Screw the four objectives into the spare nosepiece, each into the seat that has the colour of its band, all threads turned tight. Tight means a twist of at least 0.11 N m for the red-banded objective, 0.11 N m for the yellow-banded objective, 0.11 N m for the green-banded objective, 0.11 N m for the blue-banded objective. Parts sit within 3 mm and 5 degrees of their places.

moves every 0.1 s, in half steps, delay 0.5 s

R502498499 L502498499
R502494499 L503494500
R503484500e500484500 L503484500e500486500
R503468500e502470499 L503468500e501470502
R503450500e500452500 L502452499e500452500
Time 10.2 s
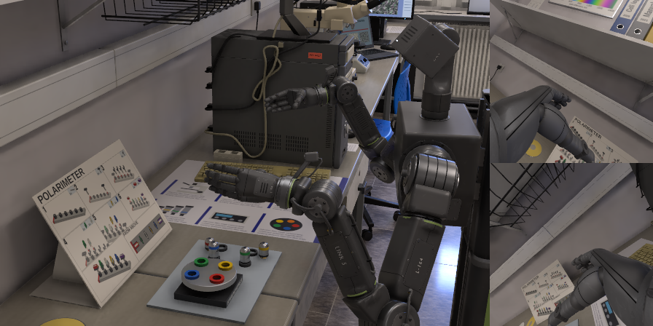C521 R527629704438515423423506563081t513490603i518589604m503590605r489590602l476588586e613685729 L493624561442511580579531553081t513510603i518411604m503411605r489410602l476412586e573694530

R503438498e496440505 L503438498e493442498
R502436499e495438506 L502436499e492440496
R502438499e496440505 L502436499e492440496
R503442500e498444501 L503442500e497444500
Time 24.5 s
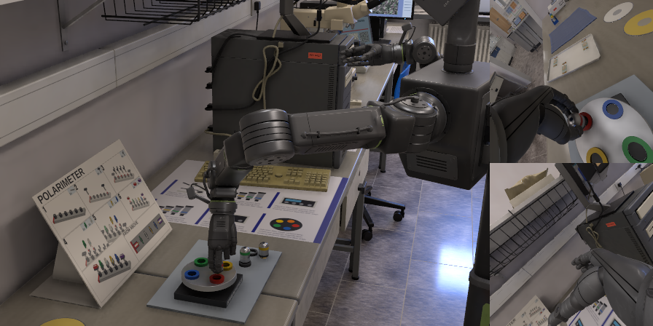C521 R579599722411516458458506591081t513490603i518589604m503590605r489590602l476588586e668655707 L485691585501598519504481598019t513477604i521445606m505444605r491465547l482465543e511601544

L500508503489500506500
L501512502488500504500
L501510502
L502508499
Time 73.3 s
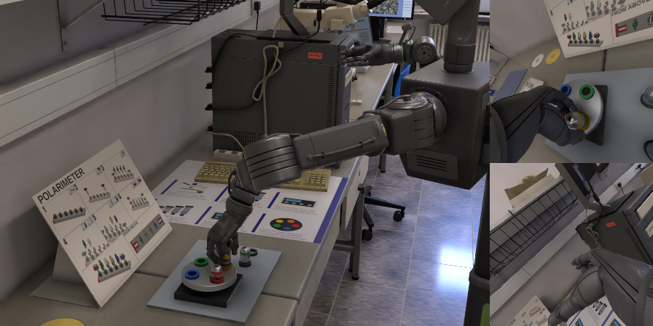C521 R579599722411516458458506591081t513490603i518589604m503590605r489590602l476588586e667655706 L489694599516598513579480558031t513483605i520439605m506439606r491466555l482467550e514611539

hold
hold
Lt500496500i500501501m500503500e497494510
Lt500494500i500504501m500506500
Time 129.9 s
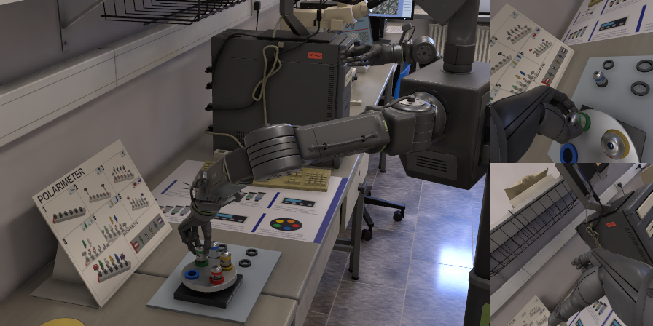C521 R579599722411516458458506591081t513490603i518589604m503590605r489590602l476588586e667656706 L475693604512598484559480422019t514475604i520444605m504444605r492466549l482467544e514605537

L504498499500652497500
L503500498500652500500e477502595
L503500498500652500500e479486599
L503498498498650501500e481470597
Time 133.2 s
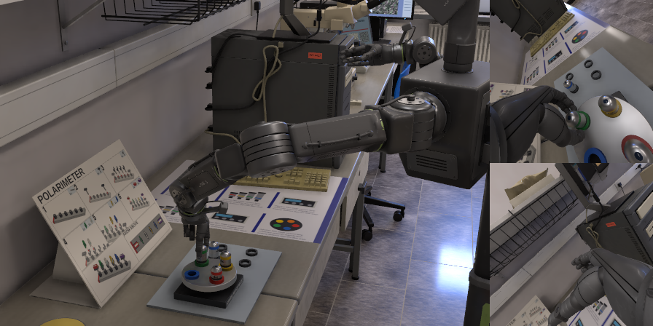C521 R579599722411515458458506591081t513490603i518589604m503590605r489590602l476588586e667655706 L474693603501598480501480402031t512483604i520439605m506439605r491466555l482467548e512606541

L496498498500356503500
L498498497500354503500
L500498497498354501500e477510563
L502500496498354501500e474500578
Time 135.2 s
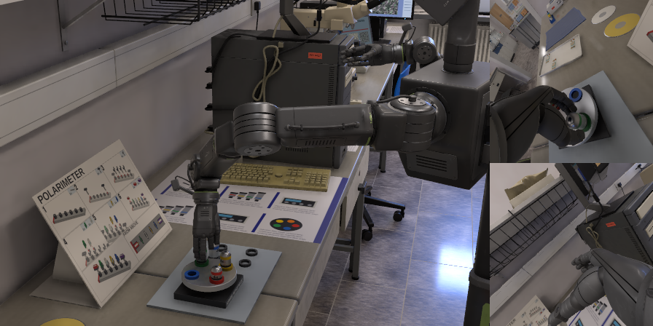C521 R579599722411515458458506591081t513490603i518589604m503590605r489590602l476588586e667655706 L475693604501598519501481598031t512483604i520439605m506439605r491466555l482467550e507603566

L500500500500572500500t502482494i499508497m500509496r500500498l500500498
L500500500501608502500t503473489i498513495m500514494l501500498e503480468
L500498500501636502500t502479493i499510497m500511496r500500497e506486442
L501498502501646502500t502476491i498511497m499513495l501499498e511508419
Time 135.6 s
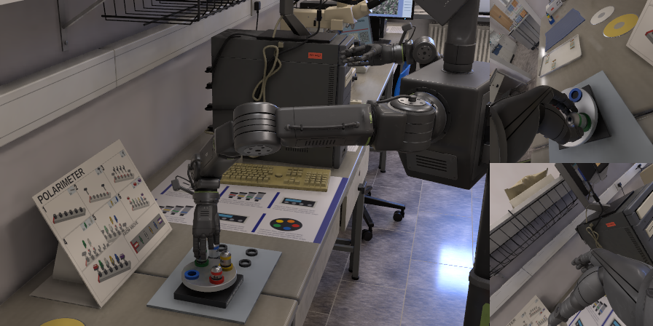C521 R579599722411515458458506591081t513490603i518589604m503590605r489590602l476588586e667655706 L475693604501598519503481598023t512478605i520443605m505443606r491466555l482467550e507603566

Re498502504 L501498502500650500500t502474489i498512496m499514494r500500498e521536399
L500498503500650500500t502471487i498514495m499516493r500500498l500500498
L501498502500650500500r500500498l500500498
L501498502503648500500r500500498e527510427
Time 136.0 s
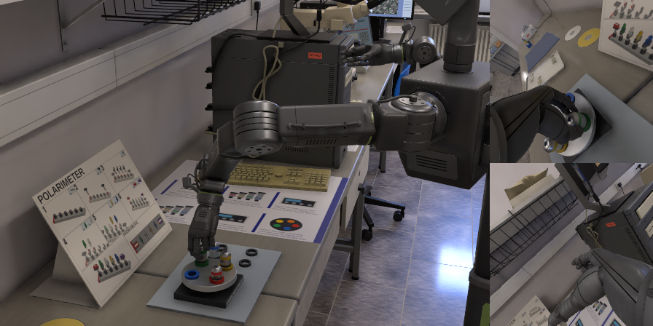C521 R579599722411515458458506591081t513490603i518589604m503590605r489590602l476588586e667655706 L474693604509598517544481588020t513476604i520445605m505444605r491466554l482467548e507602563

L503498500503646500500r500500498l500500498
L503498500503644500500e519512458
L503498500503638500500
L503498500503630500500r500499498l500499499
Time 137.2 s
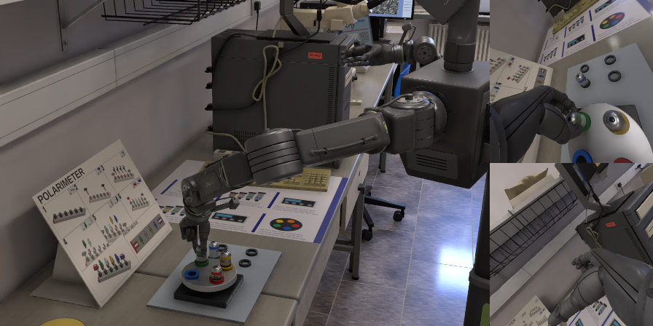C521 R579599722411515458458506591081t513490603i518589604m503590605r489590602l476588586e667655706 L475693604503598480518480404019t514475604i520444605m504444605r492466548l482466543e514608537

L505500496500650500500e480484596
L505498496500650500500e481466597
L504498492499632498500t493473488i498516495m502513494r500499500e485464586
L502496493497588500500t488474488e492472559
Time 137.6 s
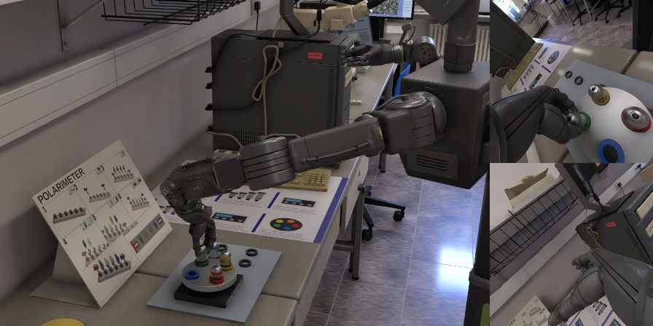C521 R579599722411516458458506591081t513490603i518589604m503590605r489590602l476588586e667655706 L474693604488598485440481423019t514475604i520444605m504444605r492465547l482465543e512614546

L500498493497544500500t484475488i498516495
hold
Lt484476488i498512496m501515493
Lt486477488i499508497
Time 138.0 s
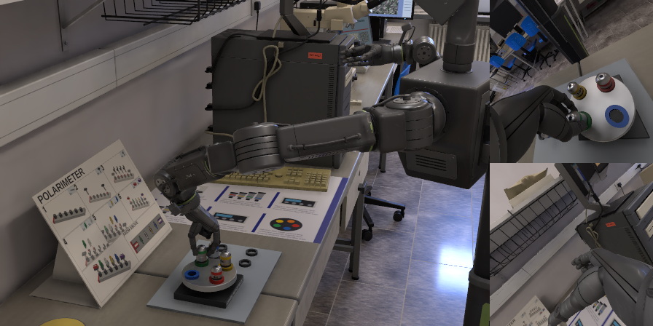C521 R579599722411515458458506591081t513490603i518589604m503590605r489590602l476588586e667655706 L474693604481598500402481496016t523473604i520443605m503447604r492465547l481465542e508612560

Lt492480491i499506498m500515494
Lt495492497i500503499m500507498
Lt500501500i500499500m500499500
L502498509501498502500t500501500
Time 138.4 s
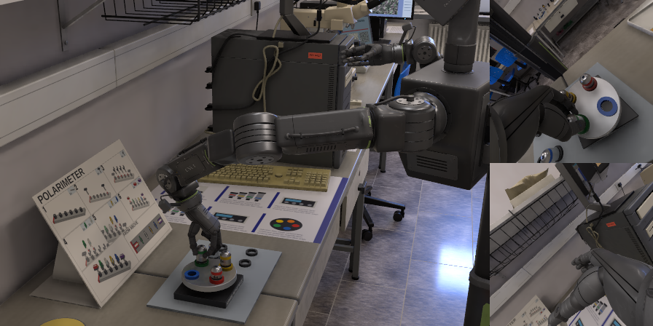C521 R579599721411516458458506591081t513490603i518589604m503590605r489590602l476588586e667655706 L474693602482598505404482523012t519471603i519449604m504444605r492464547l481465542e507609566

L503498508501496502500t499502500i500499500m500498500
L503482508501474502500t498502500i500499500m500498500
L503462508501446502500t497505500i499496500m500496500
L507452522501412502500t494514501i500488501m501490500r500501501l500501501
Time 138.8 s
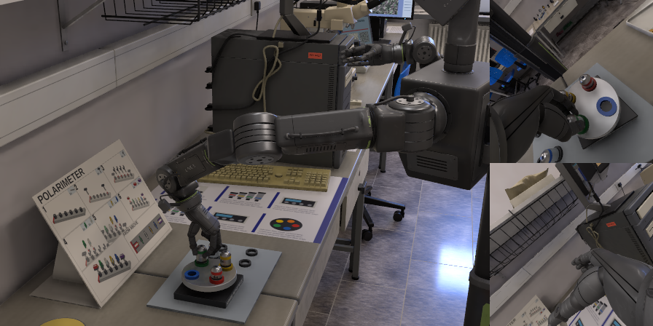C521 R579599721411516458458506591081t513490603i518589604m503590605r489590602l476588586e667655707 L474693602483598504405482524013t520472603i520448604m504444605r492464547l481465542e507609567

L512458539500392500500t493517501i499485500m501490500r500502505l500501503e502480466
L515480559502380499500t495512501m501494500r500501504l501502506e501486479
L517502572502376499500i500496500r500501503e502500483
L518516580502374499500r500501505l500500502
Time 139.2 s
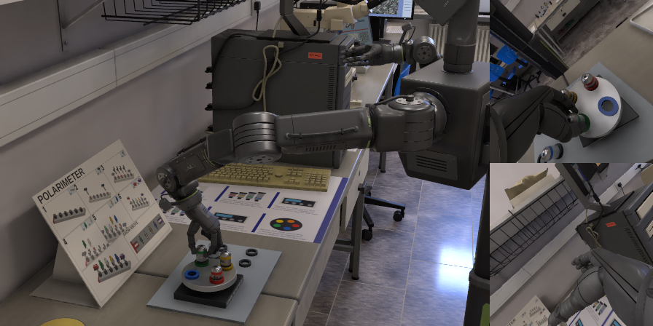C521 R578599722411516458458506591081t513490603i518589604m503590605r489590602l476588586e667655707 L474692603482598503403481517020t520475603i520444605m504441605r492464547l481465542e507608567

L517524582502374499500t499500500l500500501
L518528580503378500500l500500501e500510497
L518530574503384500500l501501502e501502504
L517530562503400500500e498506514
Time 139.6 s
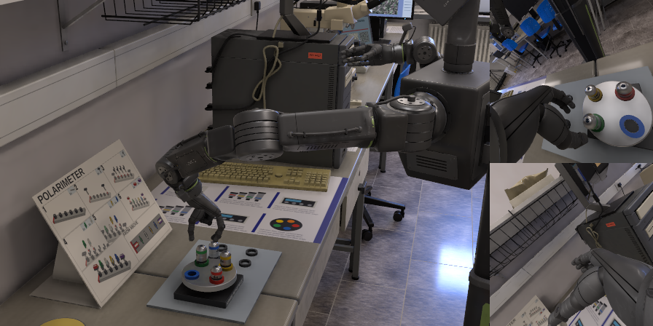C521 R579599722411515458458506591081t513490603i518589604m503590605r489590602l476588586e667655706 L476686610482598491411480459047t514490605i519429605m505431605r492465551l482466546e508605561

L513528550504416499500l500500501e499504516
L509524536504440499500e500510513
L505516519503462500500e501512504
L503508508501480502500
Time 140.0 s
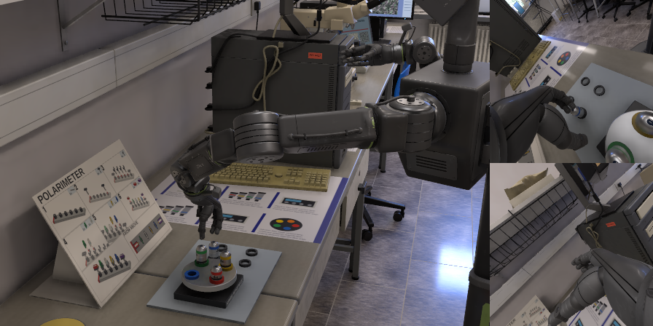C521 R579599722411515458458506591081t513490603i518589604m503590605r489590602l476588586e667655707 L479690623492598481460479411047t513490605i520431605m505431605r492467555l482467548e508606559

L503502500
hold
hold
hold
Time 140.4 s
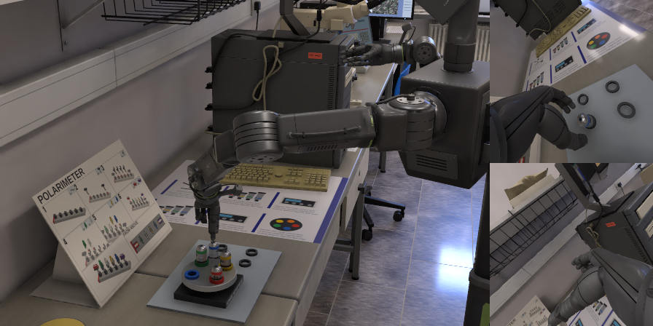C521 R579599722411515458458506591081t513490603i518589604m503590605r489590602l476588586e667655706 L481695631502598481504480402047t513490605i520431605m505431605r492467555l482467550e508606561

L502514499t500495500i500505500m500505500
L502528499
L502540499t500499500i500501500m500502500
L502542499t500492499i500504500m500504499
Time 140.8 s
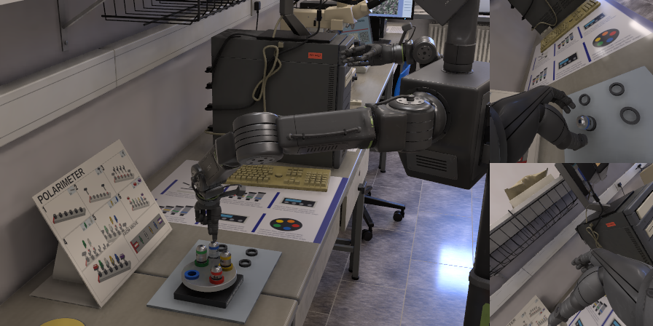C521 R579599722411515458458506591081t513490603i518589604m503590605r489590602l476588586e667655706 L481696632502598481511481402047t513490605i520431605m505431605r492467555l482467550e508607561

L502536499t500499500i500501500m500501500
L502526499t500494499i500503500m500503499
L502514499t500502500i500499500m500499500
L502506499i500499500
Li500499500
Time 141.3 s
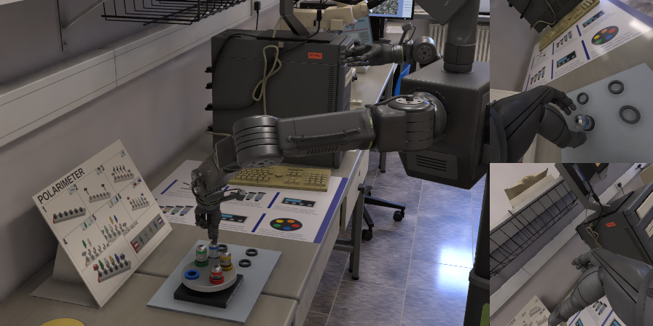C521 R579599722411515458458506591081t513490603i518589604m503590605r489590602l476588586e667655706 L481700632502598481510481402039t513487605i520435605m505435605r492467555l482467550e508610563

hold
hold
Lt500495500i500505500m500504500
hold
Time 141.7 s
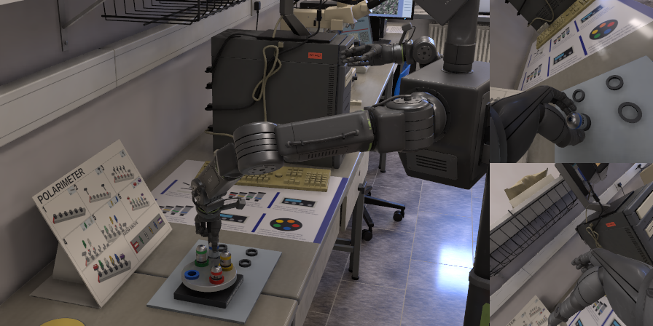C521 R579599722411515458458506591081t513490603i518589604m503590605r489590602l476588586e667655706 L481705632502598481510481402033t513483604i520437605m505438605r492467555l482467550e508613564

Lm500504500
Lt500496500i500505500m500504500
Lt500497500i500505500m500504500
Lt500497500m500504500
Lt500496500i500501500m500504500
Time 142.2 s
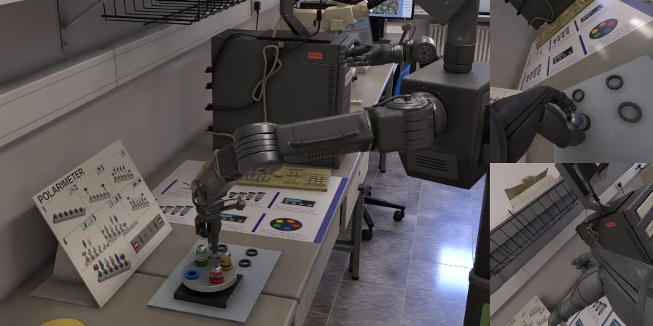C521 R579599722411515458458506591081t513490603i518589604m503590605r489590602l476588586e667655706 L481705632502598481510481402032t513483604i520438605m505438605r492467555l482467550e508614564

Lt499500500i500501500m500499500
Lt500494499i499504499m500502499
Lt501489497i499506498m500504498r500500498l500500498
L500486497500492500500t501487497i499507498m500506498l501500498
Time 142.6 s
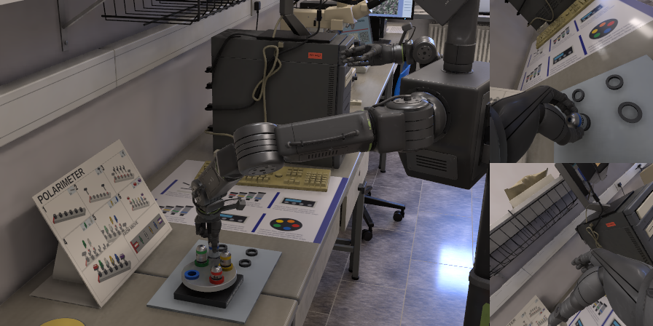C521 R579599722411515458458506591081t513490603i518589604m503590605r489590602l476588586e667655706 L481705632502598481510481402023t513479604i520443605m505443605r492467555l482467550e508614564

L502460496500478500500t501487496i499507498m500506498r500500497e498476481
L500438490500452500500i499508498l501500498e499464466
L498428481502422499500t501487496m500507498r500500498e503472448
L494426472502398499500r500500498l500500498e506480442
L488428461500378500500r500500498l500500498e509486446
L484430452501368502500i499508498r500500498e509486453
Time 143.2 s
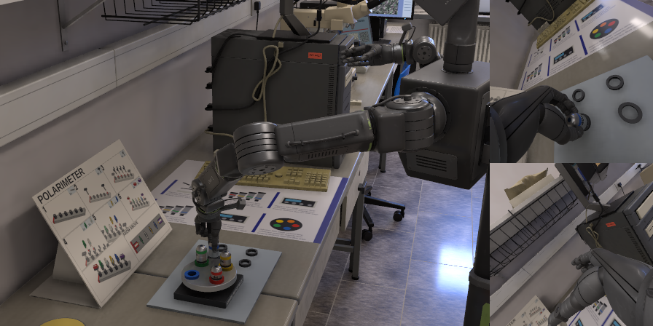C521 R579599722411515458458506591081t513490603i518589604m503590605r489590602l476588586e667655706 L481704632503598481512481403020t513477604i520445605m505444605r492467554l482467548e508613564

L482436443501364502500e508484464
L482442433501362502500r500499498l500499498e507486472
L483450428500362500500e504482485
L482456423499362498500e499480498
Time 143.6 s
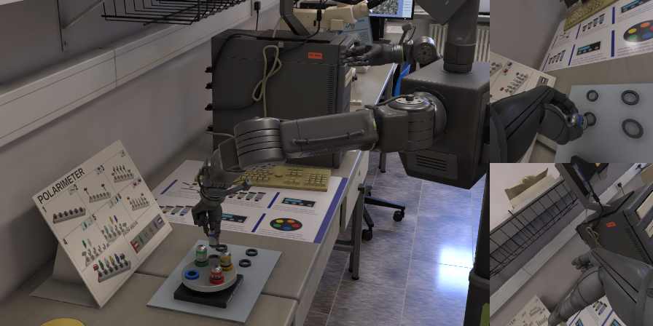C521 R579599722411515458458506591081t513490603i518589604m503590605r489590602l476588586e667655706 L481693628511598484553480418020t513477604i520445605m506444605r492467551l483467546e508608556

Re500498500 L482466420499364498500e497464510
L482474416499364498500r499499499l500499499e496450518
L482482413496362498500e495452524
L484492412498362497500e495460526
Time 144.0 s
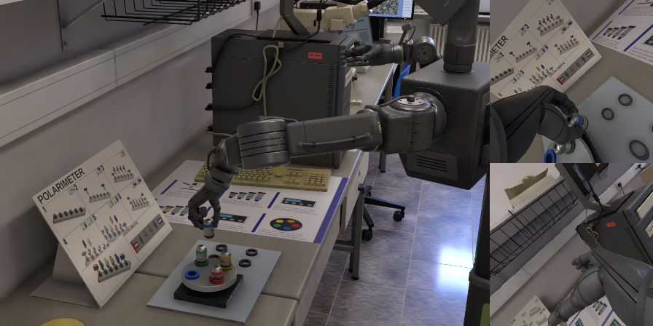C521 R579599722411515458458506591081t513490603i518589604m503590605r489590602l476588586e667655707 L478682619519598497596481479020t513477604i520445605m506444605r492466549l482466544e510605548

L483508415498362497500e494470532
L485526424499364498500e494482535
L488542438497370500500t502487497r500499499e490506543
L493550458497384500500e489528541
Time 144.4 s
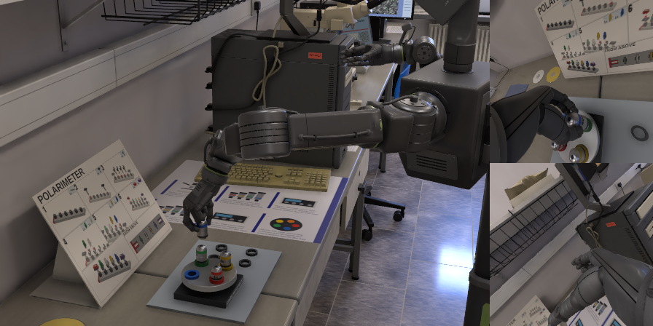C521 R579599722411515458458506591081t513490603i518589604m503590605r489590602l476588586e667655706 L474677607516598512582480554020t513477604i520445605m506444605r492466548l482465543e510600547

L499552476497410500500e489538538
L500544487500436500500e493532528
L502530493500464500500
L503516498
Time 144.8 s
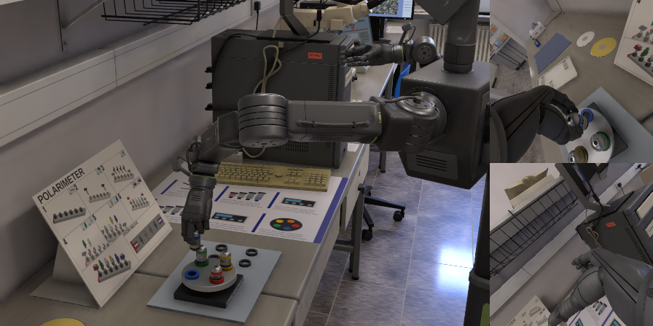C521 R579599722411515458458506591081t513490603i518589604m503590605r489590602l476588586e667655706 L471679593504598520519480596020t513477604i520445605m506444605r491465547l482465543e510594551

hold
hold
hold
L500504500498500497500
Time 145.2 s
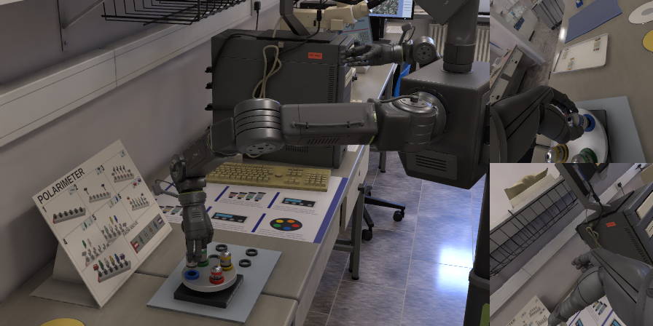C521 R578599722411516458458506591081t513490603i518589604m503590605r489590602l476588586e667655706 L470688589494598518469481593020t513477604i520445605m506444605r492464547l482465542e508599557

L500508500494500495500
L500512500
L502510499
L502508499
L502506499500504500500
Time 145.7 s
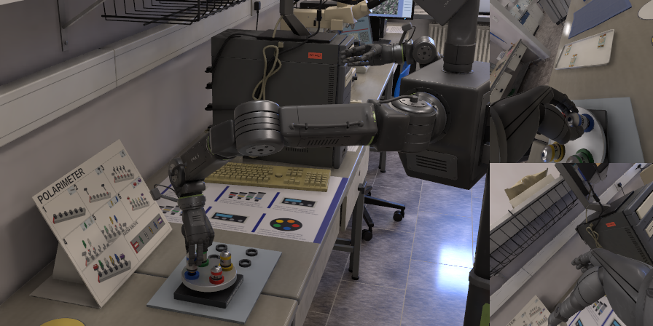C521 R579599722411515458458506591081t513490603i518589604m503590605r489590602l476588586e667655706 L470689589493598518465481592020t513477604i520445605m506444605r492464547l482465542e508601558

L503504498500518500500e498498504
L503504498500538500500
L502504499500574500500
L502504499500606500500t499486496r500499500e505472476
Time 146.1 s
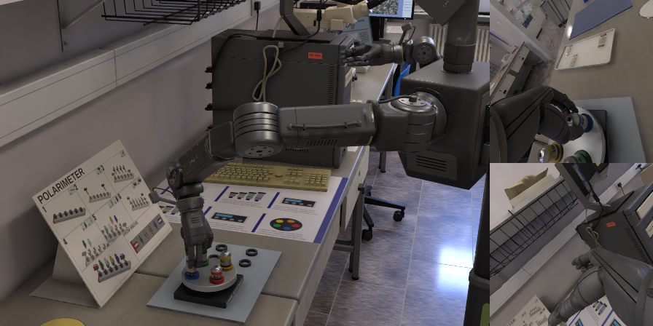C521 R579599722411516458458506591081t513490603i518589604m503590605r489590602l476588586e667655707 L470691589496599515464484592020t513477604i520445605m506444605r492464547l482465542e508602561

L501504502500630500500e507482457
L500504503500638500500e512504433
L500504503500640500500e520524410
Re500498503 L500504503500642500500e528538398
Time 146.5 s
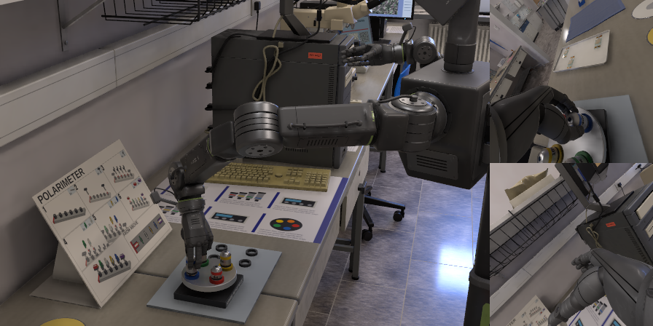C521 R579599722411515458458506591081t513490603i518589604m503590605r489590602l476588586e667655706 L470692589497599515472485595020t514477604i520445605m506445605r492464547l482465542e507602561

L501504502503642500500e537542397
L500502500503642500500
L503502500503642498500
L504502502503642498500e534510436
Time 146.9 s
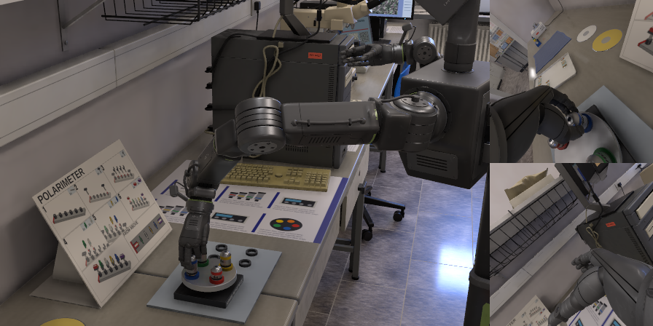C521 R579599722411515458458506591081t513490603i518589604m503590605r489590602l476588586e667655706 L470692589507599514537485592020t514477604i520445605m505444605r492464547l482465542e509599554

L504502502502642496500
L506502501503640498500
L506502501502634499500
L504502499501628502500
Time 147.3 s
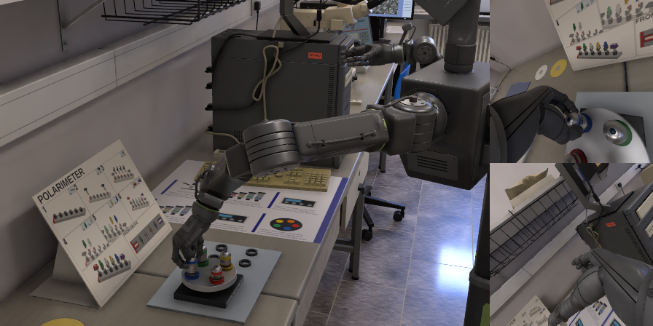C521 R579599722411515458458506591081t513490603i518589604m503590605r489590602l476588586e667655707 L469692589516599505592484536020t513477604i520445605m505444605r492464547l482465542e514605538

L504502499501626502500
L504502499501628502500
L504502499500634500500
L504502499500638500500
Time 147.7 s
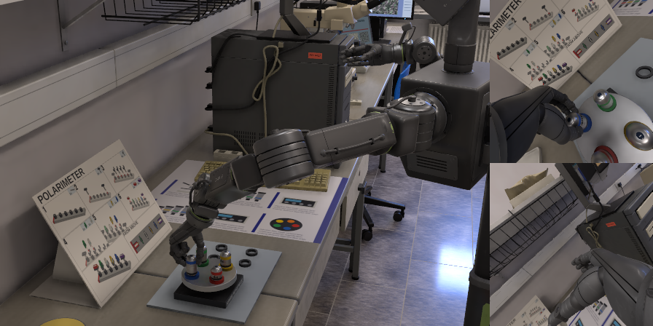C521 R579599722411515458458506591081t513490603i518589604m503590605r489590602l476588586e667655707 L470692589517598491589481458020t512477604i520445605m505443605r492464547l482465542e519605529

L504502499502640499500
L506502498502642499500
L505504496502642499500e471520577
L505504496500642500500
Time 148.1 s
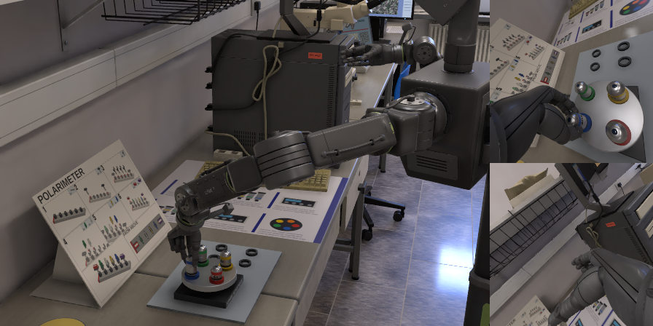C521 R579599722411515458458506591081t513490603i518589604m503590605r489590602l476588586e667655707 L470692589507598482537480409020t513477604i520445605m505444605r492464547l482465542e518607530

L505502496500642500500e473498583
L504502495498642501500e472484586
L502502496498642501500e475464587
L501502494498640501500e481458577
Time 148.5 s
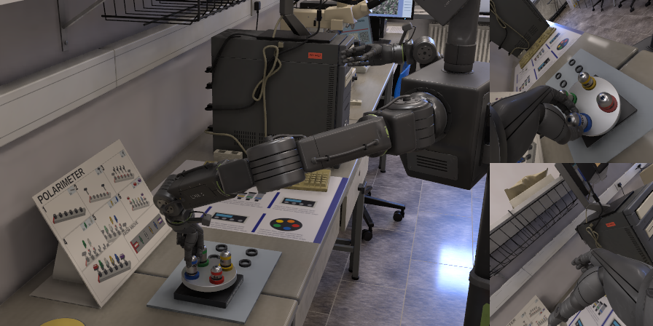C521 R579599722411515458458506591081t513490603i518589604m503590605r489590602l476588586e667655707 L470692589492598482460481410020t513477604i520445605m505444605r492464547l482465542e515612538

L499502496497612500500
L500502497497568500500
hold
hold
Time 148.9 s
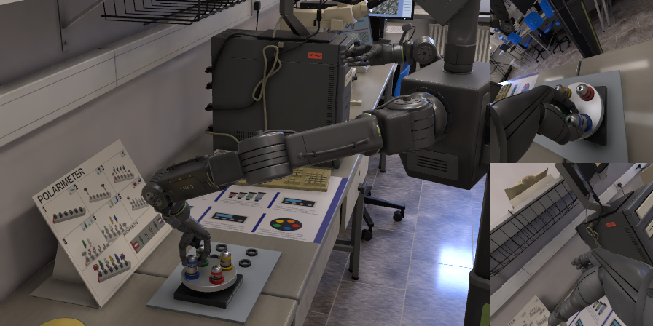C521 R579599722411515458458506591081t513490603i518589604m503590605r489590602l476588586e667655707 L470692589482598495407481468020t513478604i520446605m505445605r492464547l482465542e510612550

hold
L502502499500502500500
hold
hold
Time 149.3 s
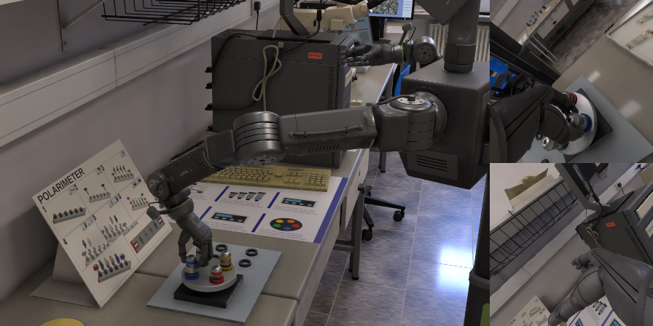C521 R579599722411515458458506591081t513490603i518589604m503590605r489590602l476588586e667655706 L470692589482598506407481532020t513478604i520446605m505445605r492464547l482465542e508606560

L502502499500498500500t500489497i499504499m500504498
L500502500500494500500t500497500i500501500m500501500
L500502500500484500500t500501500i500499500m500499500
L503502500500466500500t500502500i500499500m500499500e500504500
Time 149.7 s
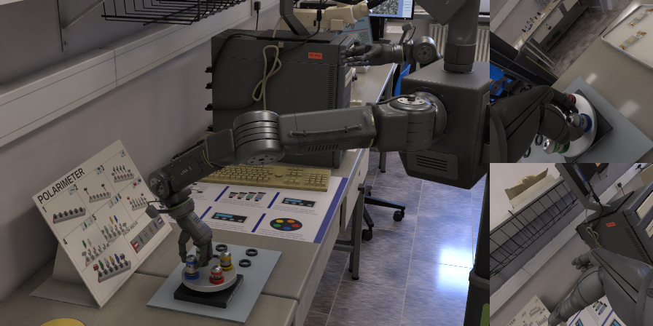C521 R579599722411515458458506591081t513490603i518589604m503590605r489590602l476588586e667655706 L470692589482598507409481536020t513478604i520446605m505445605r492464547l482465542e508606560

L503502500500428500500t500502500i500498500m500498500
L501502502501390502500t500502500i500498500m500497500e504500472
L501498502500362500500t500503500i500497500m500497500e509508448
L501496502500352500500
L500496500502348499500i500497500r500500501l500500501e524512412
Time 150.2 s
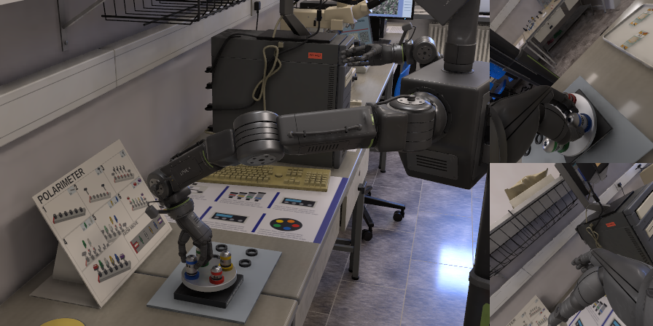C521 R579599722411515458458506591081t513490603i518589604m503590605r489590602l476588586e667655706 L470692589482598506407481533022t513479605i520445605m505444605r492464547l482465542e508607560

L500496500503348500500m500499500r500502503l500501503
L499494498503348500500r500503504l501503503
L498494501503350500500r500501503l500501503
L498494501503352500500i499500500r500500502e534490426
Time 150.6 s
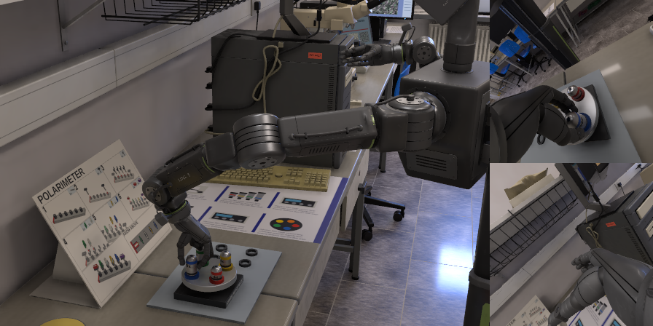C521 R579599722411515458458506591081t513490603i518589604m503590605r489590602l476588586e667655706 L470692589481598496404481481027t513481605i521442605m506441605r492464547l482465542e508607556

L500496500503354500500t500499500r500500502l500500502
L500496500503362500500e525490456
L502496503503368500500r500500502e522502466
L502498503503370500500r500500502l500500501
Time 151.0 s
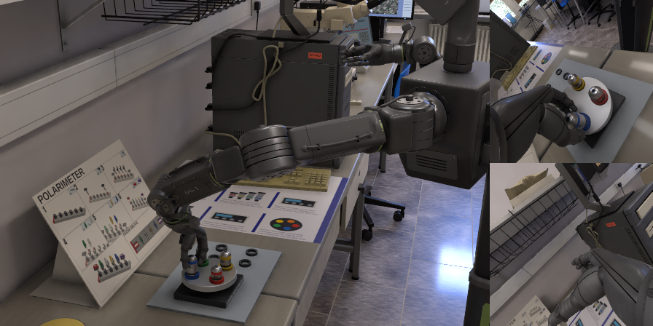C521 R579599722411515458458506591081t513490603i518589604m503590605r489590602l476588586e667655706 L470692589491598482453480414031t513483605i521439605m506440605r492465549l482466545e513608541

L500498500501364502500l500500501e510520487
L499496498501358502500r500500502l500500501
L498496497500352503500l500500501
L498498497500350503500m500500501l501500501e477510540
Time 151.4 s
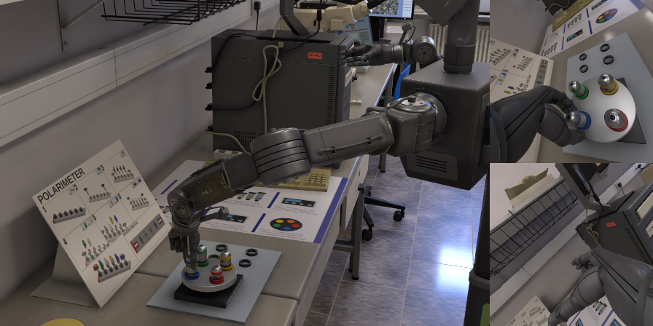C521 R579599722411516458458506591081t513490603i518589604m503590605r489590602l476588586e667655707 L470692588507598481534479408031t513483605i520439605m506439605r492466552l482467547e518605531

L499498496500348503500e469506556
L500498497498348501500
L502500496498348501500l500500501e466500574
L506500498497348500500e462482589
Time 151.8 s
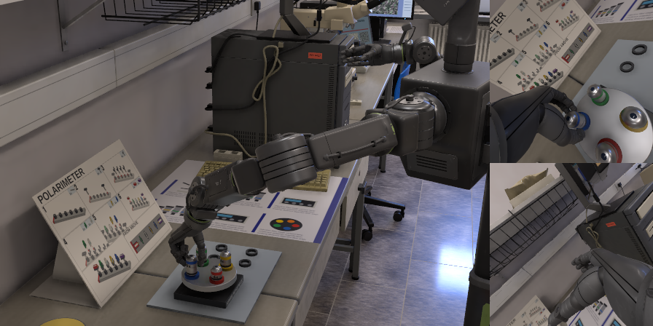C521 R579599722411516458458506591081t513490603i518589604m503590605r489590602l476588586e667655706 L470692589519598491588479458031t513482605i520439605m506439605r492466554l482467548e520607528

L506500498497348500500m500500499e462468599
L503496498496348498500e472468592
L503494498498348497500e477480585
L504494499499370498500e483484570
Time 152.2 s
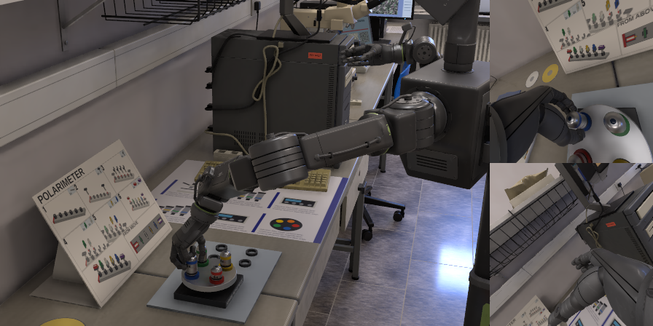C521 R579599722411515458458506591081t513490603i518589604m503590605r489590602l476588586e667655706 L470692589518598509589480541031t513482605i520439605m506439606r492466555l482467549e516609535

L503496500499416498500
hold
hold
L502498499500498500500
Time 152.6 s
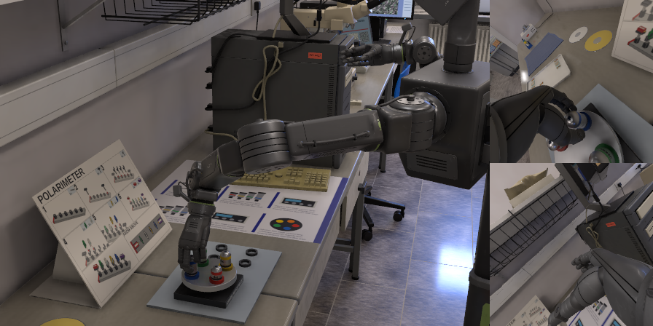C521 R579599722411516458458506591081t513490603i518589604m503590605r489590602l476588586e667655706 L470692589505598519525480595030t513482605i520439605m506439605r492466555l482467550e510606549

hold
hold
Lt500498500i500502500m500502500
L502498499500502500500t500495500i500505500m500504500
